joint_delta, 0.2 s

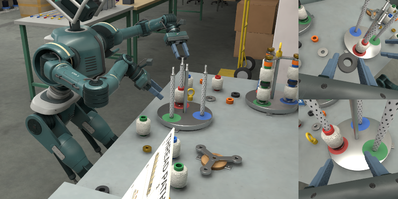R joints 85 30 -87 131 -140 83 80, 438 -11 108, 69 28 -67, 38 -93 0, 73. L joints 89 74 -68 119 -80 61 0, 471 218 219, 52 -54 -67, -72 -69 0, 43. Torso joints 238. Base. Camera 880 -1309 698, -32 85 -41, 93 36 0

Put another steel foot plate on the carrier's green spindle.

R492597507533506482483500 L599420441470496516557490
